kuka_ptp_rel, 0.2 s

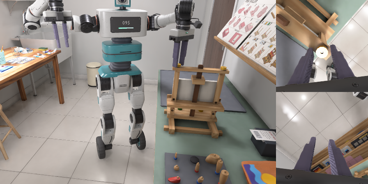R joints 146 88 -107 121 -70 113 -157, 314 -393 1145, 13 3 -99, -25 97 0, 30. L joints 104 12 -92 45 -80 100 56, 604 137 1093, 0 -1 -100, 37 -93 1, 40. Torso joints 395. Base. Camera 1403 -365 1379, -84 31 -44, 33 94 3

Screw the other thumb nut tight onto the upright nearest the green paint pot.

L: PTP_REL {A1 0.22, A2 -0.48, A3 -0.72, A4 -0.97, A5 0.71, A6 0.11, A7 24.99}
